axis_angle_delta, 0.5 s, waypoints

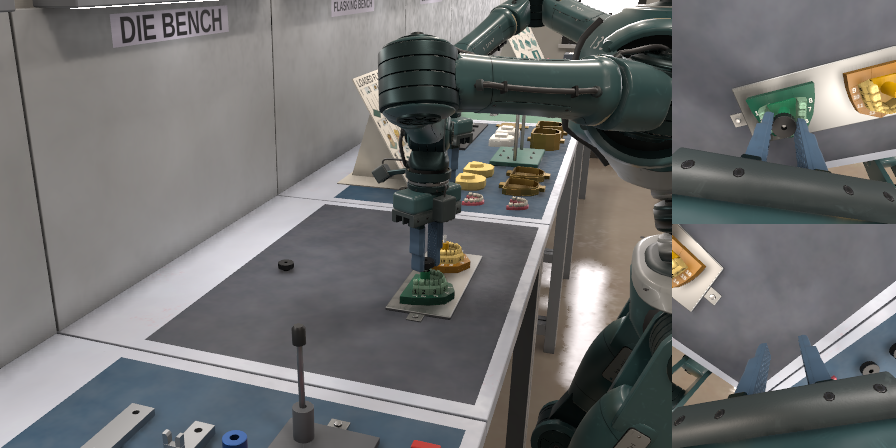R 399 -194 976, 0 0 -100, 86 -52 0, 36. L 347 140 925, -1 0 -100, -47 -88 0, 27. Base. Camera 100 1180 1355, 34 -88 -33, -93 -36 -1

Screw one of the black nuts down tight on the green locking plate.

right position: 0.0 0.0 0.1; rotation: 0.58 -0.38 0.72 0.2
left position: 0.0 0.0 -0.1; rotation: 0.00 0.00 -1.00 41.7; gripper: 1.7
base: 0.0 0.0 0.0
